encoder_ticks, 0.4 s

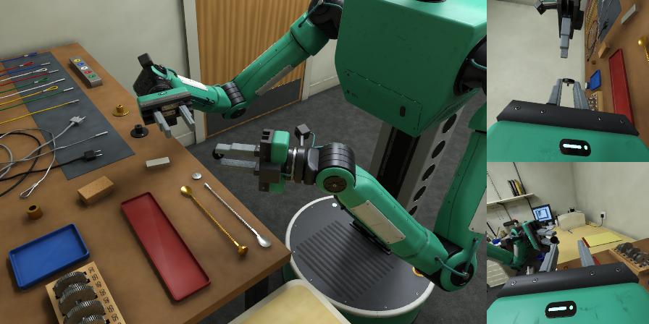R joints 38 25 -16 96 -73 64 -49, 648 -113 226, 19 98 0, 98 -19 -2, 40. L joints 28 13 -26 119 -141 46 82, 619 0 212, 68 -74 -2, 3 6 -100, 22. Torso joints 546. Camera 917 463 651, -46 -62 -64, -80 60 1
2478,2337,1868,3143,1221,2782,1486,40,2364,2199,1751,3404,441,2573,2985,22,546

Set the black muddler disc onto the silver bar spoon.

2518,2284,1829,3077,1216,2798,1437,40,2345,2190,1778,3416,435,2573,3015,0,545
